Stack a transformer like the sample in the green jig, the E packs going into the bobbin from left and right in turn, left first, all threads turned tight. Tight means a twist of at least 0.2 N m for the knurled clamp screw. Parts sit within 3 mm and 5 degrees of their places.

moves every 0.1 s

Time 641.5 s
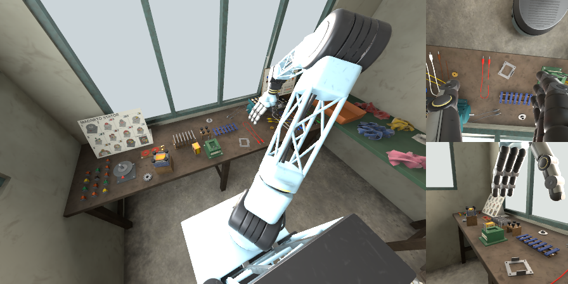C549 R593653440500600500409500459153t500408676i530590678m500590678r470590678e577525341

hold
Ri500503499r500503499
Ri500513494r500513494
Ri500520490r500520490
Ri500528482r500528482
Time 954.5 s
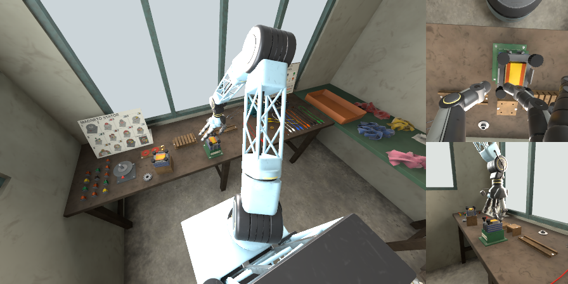C549 R513690435500600500407500464026t500475675i530625657m500524678r470623659e543535363

R495500529
R499501528m500493499
R491501511m500490498
R477500494m500490498
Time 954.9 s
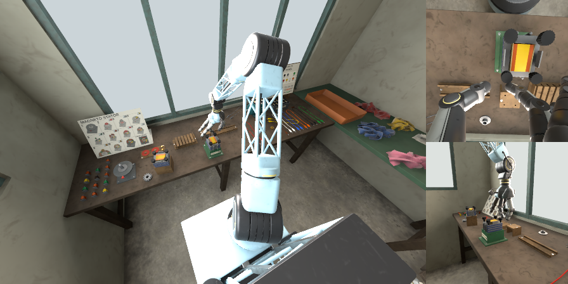C549 R510690444500600500407500464027t500475675i530625657m500525679r470623659e543540368

R482500478m500496499
R499500471m500501500
R506499471
R501501474t500502500
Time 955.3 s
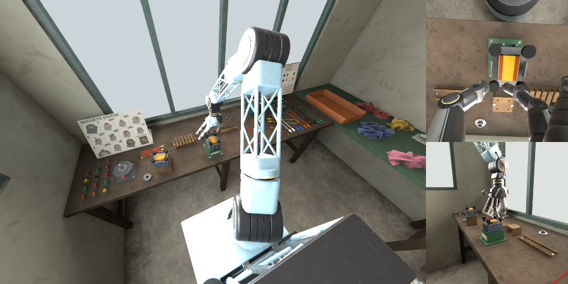C549 R507690435500600501407500464027t500472676i530625657m500522678r470623659e540535363

R509501490t500503500
R524500507
R520499522t500501500
R502500528
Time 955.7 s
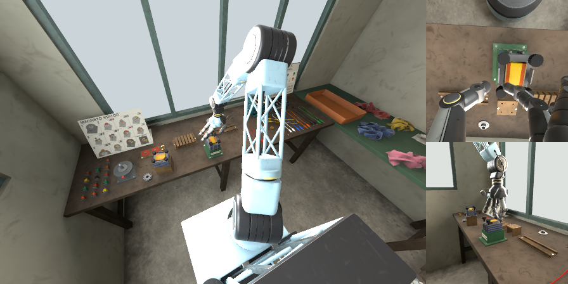C549 R513690436500600500407500464026t500475676i530625657m500524678r470623659e543535363

R495501529
R498502529m500494499
R490503511m500492499
R477501493m500491499
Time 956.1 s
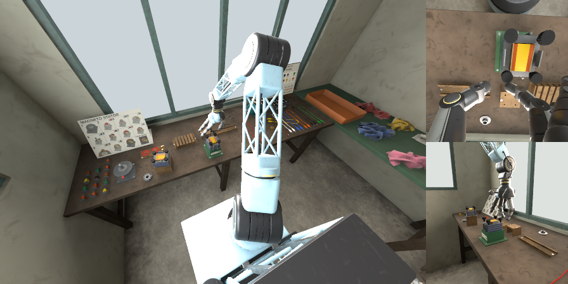C549 R510690444499600500407499464027t500475676i530625657m500525678r470623659e543540368

R482500478m500497500
R498500472m500501500
R506500471m500502500
R502501473
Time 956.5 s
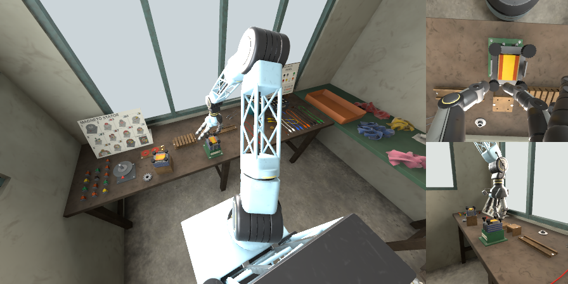C549 R507690435500600501407500464027t500472676i530625657m500523678r470623659e540535363

R510501489
R524500505t500503499
R524500509t500501500
hold
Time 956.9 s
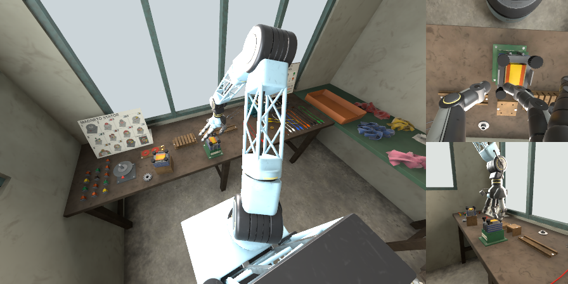C549 R514690433500600500407500464025t500475676i530625657m500523678r470623659e544534362

hold
hold
R496500513
R492499526
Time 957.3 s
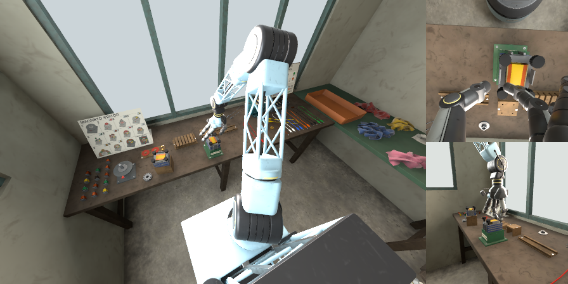C549 R514690434500600500407500464025t500475676i530625657m500523678r470623659e544535363

R494500530
R500501528m500494499
R490502510m500491499
R477501493m500491499
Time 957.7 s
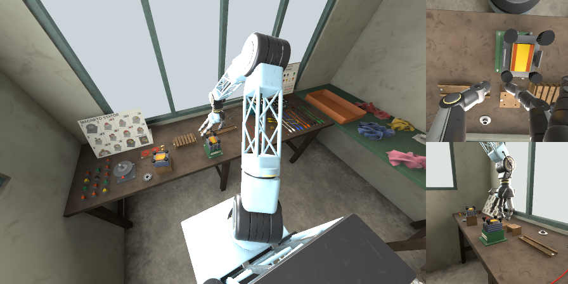C549 R512690444500600500407500464029t500475676i530625657m500527679r470623659e543540368

R482500478m500497500
R499500472m500501500
R506499471
R502501473
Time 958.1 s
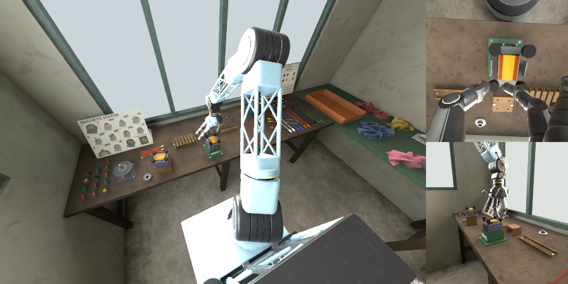C549 R507690435500600501407500464027t500472677i530625657m500523678r470623659e540535363

R510501490t500503499
R524501507
R519500522
R501500528
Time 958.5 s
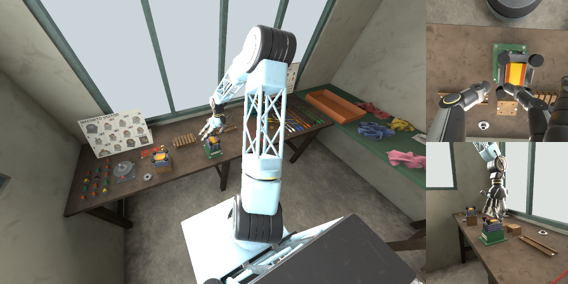C549 R513690435500600500407500464026t500475676i530625657m500524678r470623659e543535363

R495500529t500499500
R500501528t500498500m500495499
R495502513m500493498
R485501497501498499500t500499500m500492498
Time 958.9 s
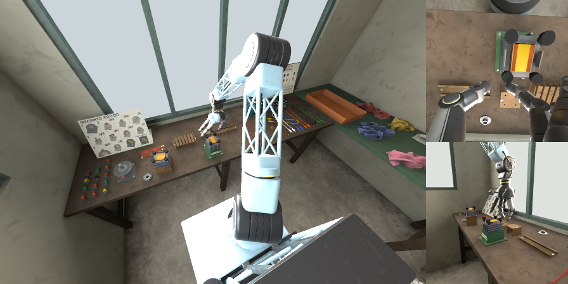C549 R511690444500600500407500464029t500474676i530625657m500526678r470623659e543540368

R488500484501485499500m500497499
R500500479501474500500m500500501
R506502485500478500500m500501501
R503504494500489500500t500502500r500502498
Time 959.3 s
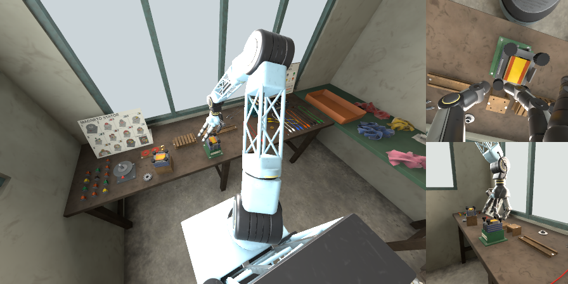C549 R509690438500600501418501443028t500473676i530625657m500524678r470623659e545538366

Rt500505500
hold
R501499500500500500500t500505500
Rt500505500
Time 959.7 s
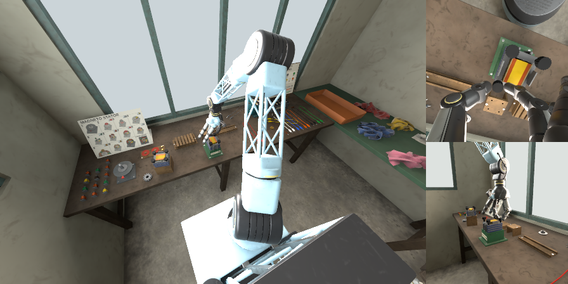C549 R509691438500600501422501438024t500478676i530625657m500524678r470622659e545538366

Rt500502500
Rt500508497i500497503m500486495r500501499
Rt500516493i500493506m500473489r500497502
Rt500522490m500464483r500494505
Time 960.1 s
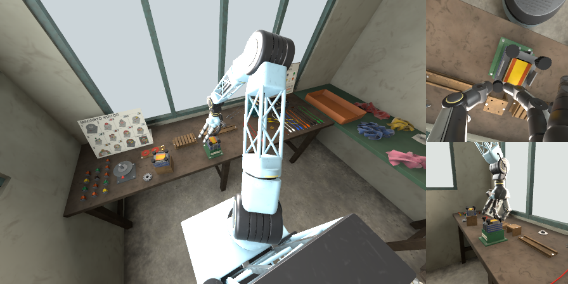C549 R510691438501600501422501438019t500480675i530623659m500522678r470620661e546538366

R500500500t500522490i500492506m500466484r500492506
Rt500522490i500492506m500466484r500494504
R500500500500506500500i500492506r500496503
R500500500500518500500i500492505r500499501
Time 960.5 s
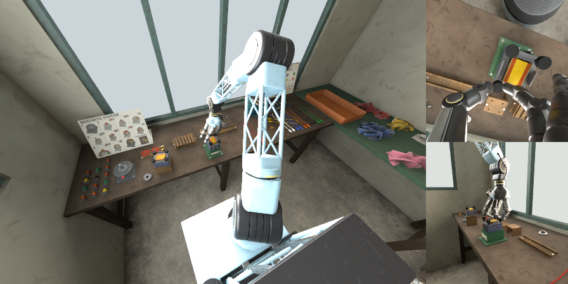C549 R509692438500600501420501440018t500480675i530613666m500521677r470607671e545538366

R500499500500526500500t500522490i500492505
R500499500500529500500i500492505
R500500500500529500500i500492505
R500500501500529500500i500492504r500499500
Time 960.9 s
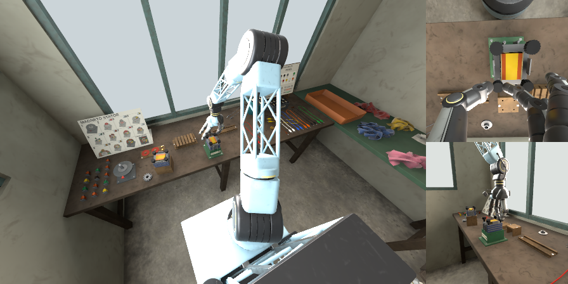C549 R509692438500600500403500477018t500480675i530604672m500521677r470609670e540537365

R500499501500529500500
R500499501501529500500
R500500501501529500500i500496502r500495503
R501499501500529500500r500493504
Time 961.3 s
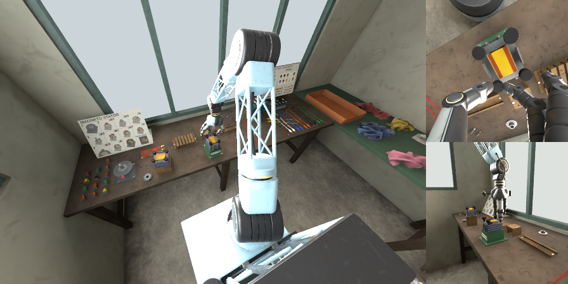C549 R509692438500600501402500519018t500481675i530598675m500521677r470607671e534536364

R501499501500523500500t500511496i500499501m500482494r500497502
Rt500499500i500502499m500499500r500503498
Rm500501500
R501500502500500500500
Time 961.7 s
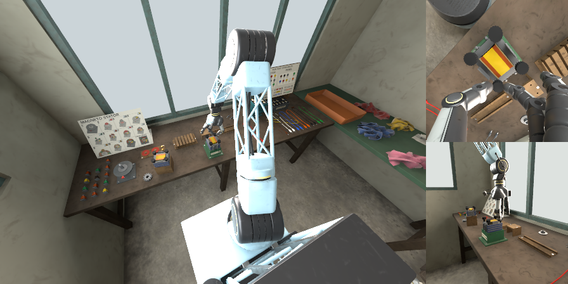C549 R509691438500600500408500538021t500479675i530597675m500523678r470605671e531535364

Rt500500499m500500499
Rt500499500
Rt500498500m500501500
Rt500498500m500501500
R500500499500489500500
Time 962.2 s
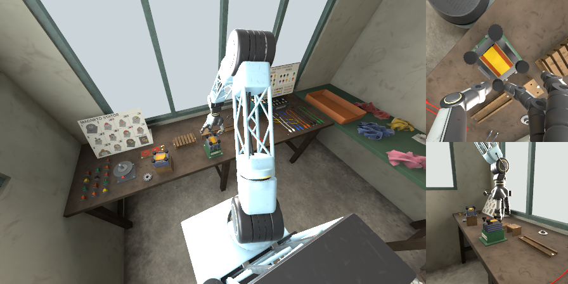C549 R509691438500600500407500537025t500477675i530598675m500525678r470607671e531536364

R500500499500471500500
R501500500500457500500t500498500i500509495r500506496
R500500501500452500500t500498500i500514492r500509494
R500500500500452500500m500499500
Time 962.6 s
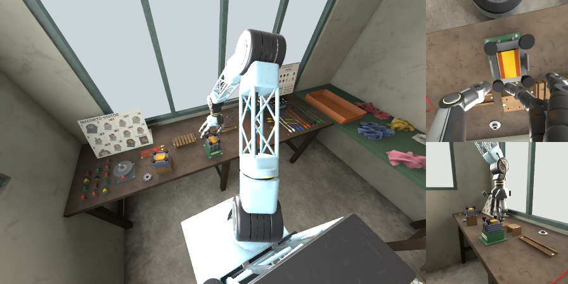C549 R509691438500600501403500476027t500475675i530607670m500525678r470613667e539537365

R500500500500452500500i500508495r500506496
R500500500500462500500t500503500i500515488m500497500r500511491
R500500500500481500500m500496500
Ri500511491m500501500
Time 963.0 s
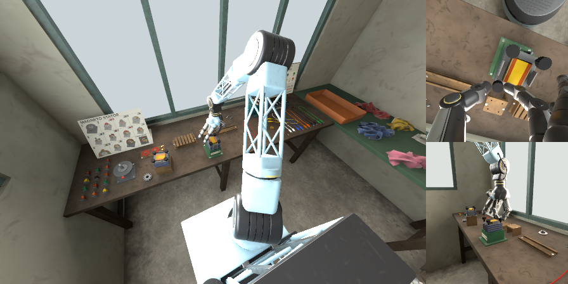C549 R509692438500600501422501438024t500476675i530620661m500524678r470622659e546538366

Rt500504501m500501500
Rt500499501m500499500
Rt500507498i500498502m500486496r500498501
Rt500515493i500495505m500472489r500495504
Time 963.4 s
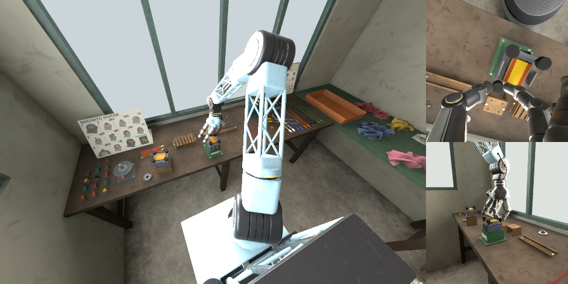C549 R510691438500600501422501438020t500479676i530624658m500522678r470623658e546538366

Rt500522490i500493506m500464483r500493506
Ri500492506m500467484r500492506
R500499500500506500500t500522490i500492506m500466483r500492506
R500499500500518500500i500492506r500492506
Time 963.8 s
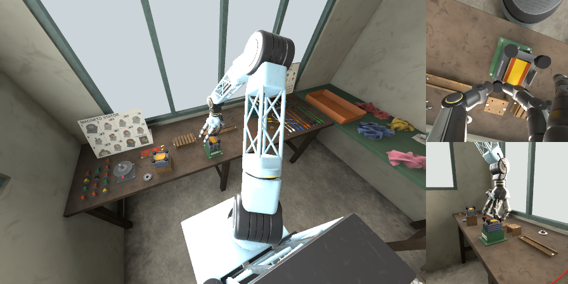C549 R509692438500600500418500443018t500480675i530615665m500521677r470614665e546538366

R500499500500526500500i500492505r500492505
R500499500500529500500i500492505r500492505
R500499501500529500500i500492505r500492505
R500499501500529500500i500492505r500492505
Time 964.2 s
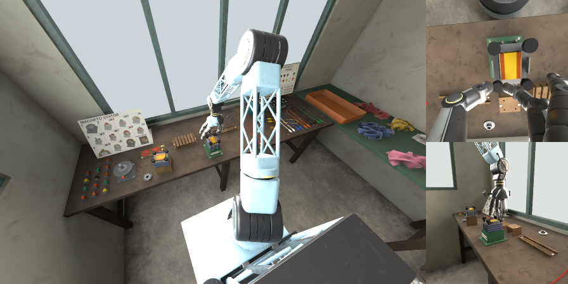C549 R509692438500600500402500481018t500480675i530605671m500521677r470605671e540537366

R501499501500530500500i500492505r500492505
R501499501501530500500
R501499501501529500500
R501499501500529500500
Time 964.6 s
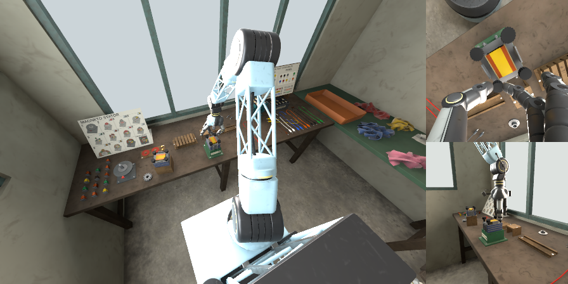C549 R509692438500600501403500523018t500480675i530599675m500521677r470599675e535536364

R501499502500523499500t500511496m500481493
R501499502500512499500t500501500i500501499m500499500r500501499
Rt500499500m500501500
hold
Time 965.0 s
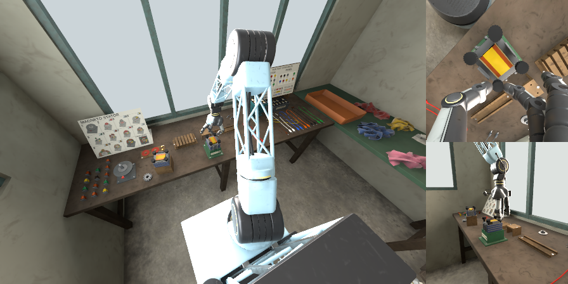C549 R509691438500600500408500539022t500478675i530599675m500523678r470599675e531536364

Rt500499499i500501500m500500499r500501500
Rm500500499
Rt500498500
hold
Rt500499500
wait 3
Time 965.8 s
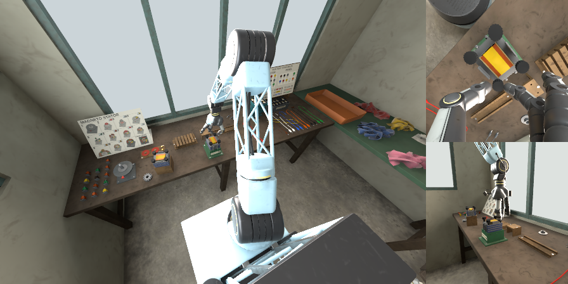C549 R509692438501600500408500538025t500477675i530600675m500524677r470600675e531536364

R500500499500490500500
R500500499500471500500
R501500500500457500500
R500500500500452500500
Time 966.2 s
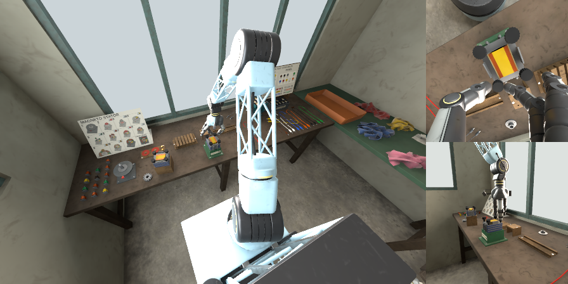C549 R510692438501600500400501503025t500477675i530600675m500525677r470600675e536536365

R500500500500451500500
R500500500500451500500m500499500
R500500500499463500500t500501501i500525482m500498501r500525482
R500500500499482500500t500503501m500501501
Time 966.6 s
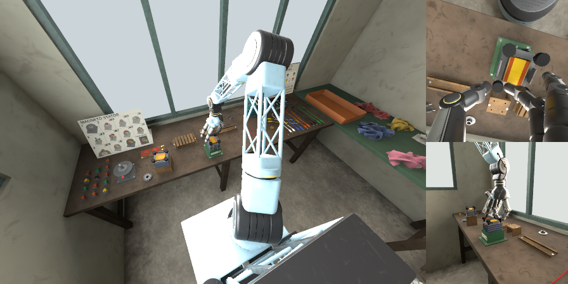C549 R510692438501600500419501441025t500477675i530604673m500524678r470604673e545538366

hold
Rt500504500
Rt500504499i500502499m500492498r500502499
Rt500512495i500495504m500478492r500495504
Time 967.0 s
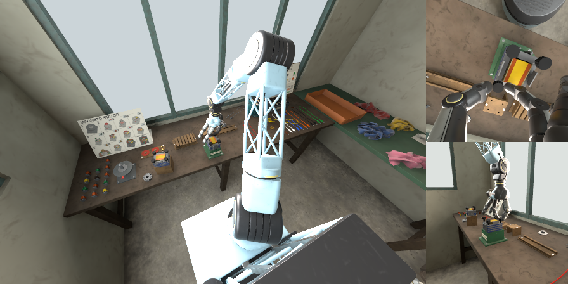C549 R510692438501600500422501438022t500479676i530625657m500524678r470625657e546539367

Rt500520491i500493506m500467485r500493506
Rt500522490i500490508m500466484r500490508
Rt500523490i500493505m500466484r500494505
Ri500495504r500495503
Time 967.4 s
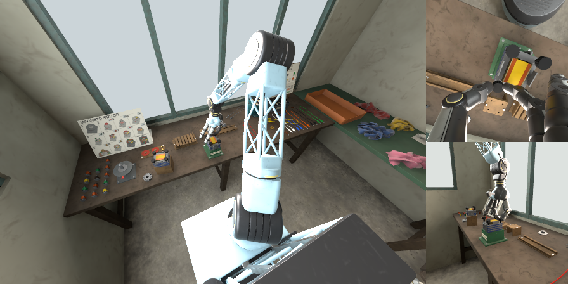C549 R510692438501600500421501438018t500480675i530611668m500521677r470612668e546539367

Ri500498501r500497502
R499498500
Rr500494503
Ri500496502r500496503
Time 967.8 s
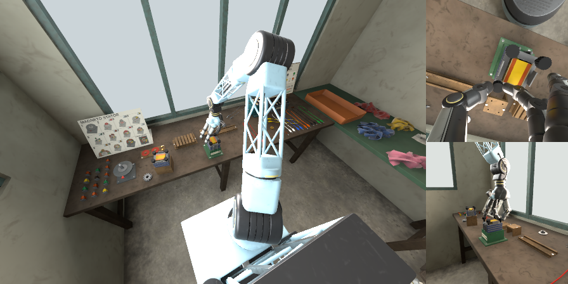C549 R510692438501600500421500438018t500480675i530608670m500521677r470609669e546539367

Ri500494504r500496502
Ri500493504r500496502
R499498500501502500500i500495503r500501499
R499498500501512500500
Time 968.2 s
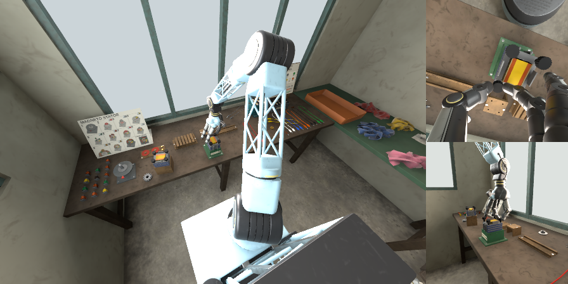C549 R509692438501600500421501439018t500480675i530602674m500521677r470599676e546538366

R499498500500522500500
R499498500500528500500
R499498501500530501500
R499498501501530500500
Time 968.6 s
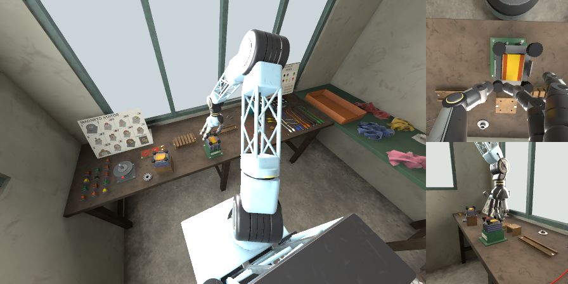C549 R509692438500600500404500471018t500480675i530601674m500521677r470602674e541537366

R500498501501530500500
R500498501500530500500
R500498501500530500500
R500498502500530500500
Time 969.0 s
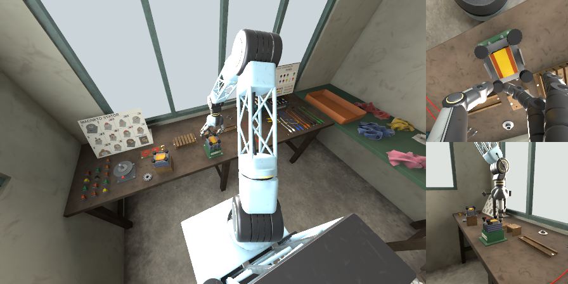C549 R509692437500600500401500513018t500480675i530601674m500521678r470602674e535536364

R500498502501528500500t500517493i500499500m500474489r500504497
R500498502501518500500t500506498m500491497r500502499
Rt500499500i500501500m500500501r500501500
Ri500501500m500501500
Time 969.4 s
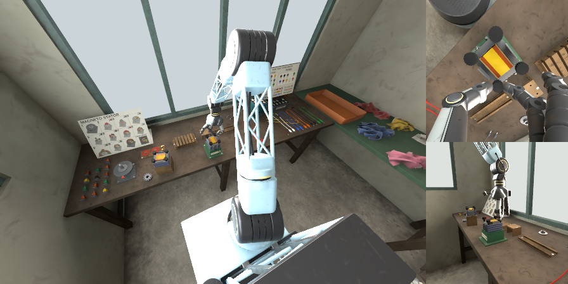C549 R509691438500600500407500538020t500479676i530600674m500522678r470602674e531536364

R501499501500501500500
Rt500500499m500501499r500499500
Rt500497499i500504497m500502499r500504498
Rr500503498
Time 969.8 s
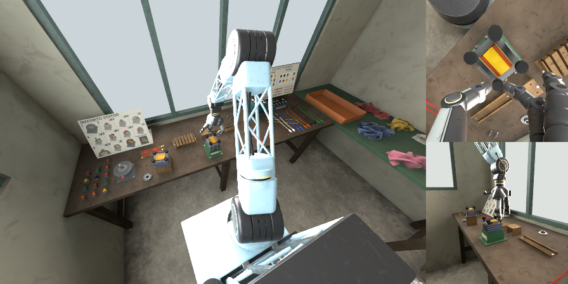C549 R509691438500600500408500539024t500477675i530601674m500524678r470602674e531536364

Rt500497500r500505498
Ri500508495r500508495
Ri500514491m500499501r500512491
R500500500t500499501i500515489r500512491
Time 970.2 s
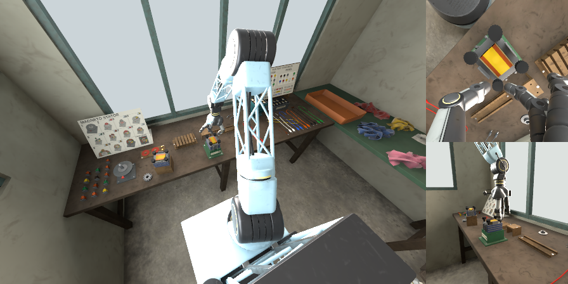C549 R509691438500600500408500539028t500475675i530610668m500525678r470610669e531536364

R500500500500497500500i500512490r500508494
R500500500500480500500t500499500r500506495
R500500500500462500500i500505496r500505496
R500500500500453500500r500505496
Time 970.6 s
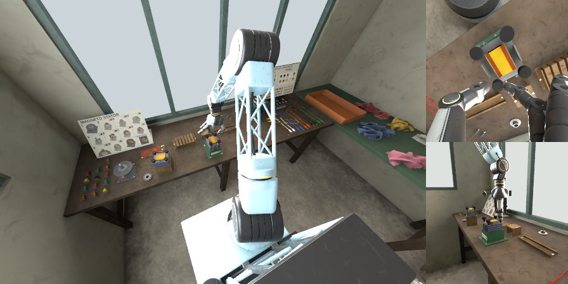C549 R509691438500600500401500512028t500474676i530618663m500524678r470616665e535536364

R500500500500452500500r500506495
R500500500500452500500i500505496r500505496
R500500500500455500500t500501500m500497499r500505495
R500500500500472500500t500504500m500494499
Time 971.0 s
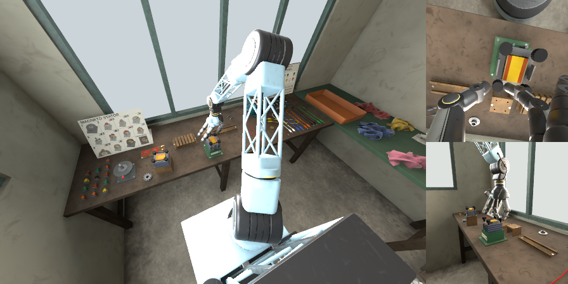C549 R509691438500600501416501445028t500474676i530622659m500524678r470622660e545538366

R500500500500490500500m500494500
Rt500504500m500501500
Rt500504501m500501500
Rt500504499m500491497r500499501
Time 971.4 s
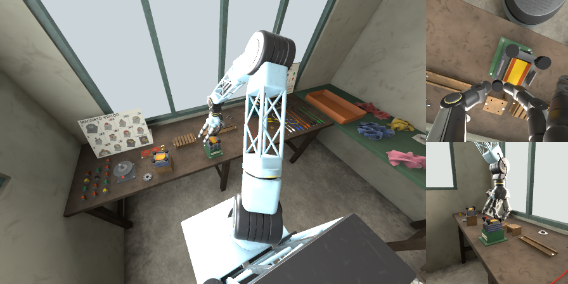C549 R509691438500600501422501438023t500477676i530622659m500524679r470624657e546538366

Rt500511496i500498501m500476491r500496504
Rt500519491i500495504m500464483r500493506
Rt500521490i500492507m500463482r500492506
R500499500500502500500t500522490i500493505m500463482r500492506
